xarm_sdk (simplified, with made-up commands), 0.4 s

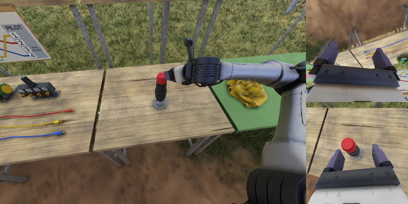R 474 -380 269, 77 -19 -60, -24 -97 0, 75. L 380 441 385, 5 -2 -100, 90 43 4, 94. Base. Head -39 53. Camera 218 -47 590, 47 -38 -79, -63 -78 0
right.set_servo_cartesian([473.5, -379.8, 268.7, -180.0, -52.8, -13.7])
right.set_gripper_position(681)
left.set_servo_cartesian([380.2, 441.2, 385.3, 177.9, 2.4, 115.3])
left.set_gripper_position(850)
base.move(0.0, 0.0, 0.0)
head.move(-39.0, 52.6)

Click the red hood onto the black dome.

right.set_servo_cartesian([420.7, -436.2, 276.8, -180.0, -52.7, -13.8])
left.set_servo_cartesian([380.0, 441.3, 385.2, 177.9, 2.3, 115.3])
